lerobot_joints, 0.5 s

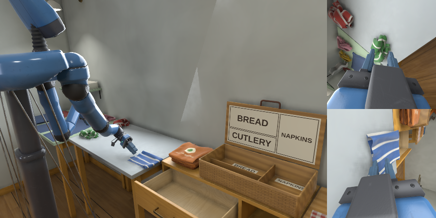R joints -44 37 34 -43 -105 42, 495 -24 843, 11 -80 -59, 0 -59 81, 22. L joints 39 5 120 2 -97 -108, 438 495 972, 38 27 -88, -85 -28 -45, 39. Torso joints 714. Base. Camera -356 -1269 1547, 66 71 -27, 72 -69 -7
{"right_j1.pos": -43.5, "right_j2.pos": 37.2, "right_j3.pos": 34.2, "right_j4.pos": -42.9, "right_j5.pos": -104.9, "right_j6.pos": 41.9, "right_grip.pos": 23, "left_j1.pos": 38.8, "left_j2.pos": 4.7, "left_j3.pos": 119.9, "left_j4.pos": 1.6, "left_j5.pos": -96.5, "left_j6.pos": -108.1, "left_grip.pos": 41, "t1.pos": 714.1, "forward.pos": 0.0, "left.pos": 0.0, "turn_left.pos": 0.0}

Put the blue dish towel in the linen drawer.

{"right_j1.pos": -38.8, "right_j2.pos": 21.4, "right_j3.pos": 74.2, "right_j4.pos": -40.5, "right_j5.pos": -110.8, "right_j6.pos": 25.9, "right_grip.pos": 32, "left_j1.pos": 38.8, "left_j2.pos": 4.7, "left_j3.pos": 119.8, "left_j4.pos": 1.6, "left_j5.pos": -96.5, "left_j6.pos": -108.1, "left_grip.pos": 41, "t1.pos": 714.1, "forward.pos": 0.0, "left.pos": 0.0, "turn_left.pos": 0.0}
